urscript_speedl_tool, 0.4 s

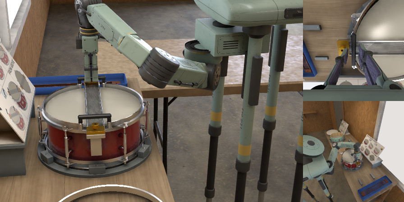R -204 636 1635, 0 100 0, 13 0 -99, 28. Base. Camera 1658, 0 41 91, 100 -1 0

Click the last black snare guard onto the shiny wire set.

speedl(in_tool([0.009, 0.002, -0.057, 0.00, 0.00, 0.00]), a=5)
rq_move(110)
set_base([0.000, 0.000, 0.000])
